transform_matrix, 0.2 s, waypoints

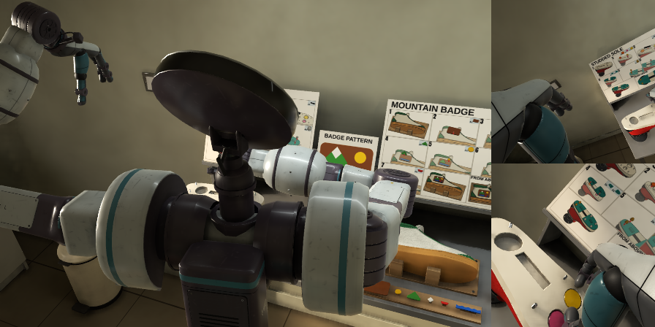R 627 182 200, 1 0 -100, 99 17 1, 23, tips 25 28 133, 25 87 135, 9 56 79. L 454 521 682, 0 0 -100, -100 0 0, 119, tips 21 14 152, 30 -130 154, 6 -130 154. Base. Camera -634 -244 1216, 79 26 -56, 24 -97 -10
right matrix: -0.169 0.986 0.008 0.627 0.986 0.169 -0.001 0.182 -0.003 0.007 -1.000 0.200; gripper: 0.023; thumb: 0.025 0.028 0.133; index: 0.025 0.087 0.135; middle: 0.009 0.056 0.079
left matrix: -0.001 -1.000 0.000 0.454 -1.000 0.001 -0.001 0.521 0.001 0.000 -1.000 0.682; gripper: 0.119; thumb: 0.021 0.014 0.152; index: 0.030 -0.130 0.154; middle: 0.006 -0.130 0.154
base: 0.000 0.000 0.000

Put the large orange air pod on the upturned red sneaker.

right matrix: -0.169 0.986 0.008 0.627 0.986 0.169 -0.002 0.182 -0.003 0.007 -1.000 0.200; gripper: 0.022; index: 0.025 0.086 0.134
left matrix: 0.001 -1.000 0.000 0.453 -1.000 -0.001 0.000 0.522 0.000 0.000 -1.000 0.683
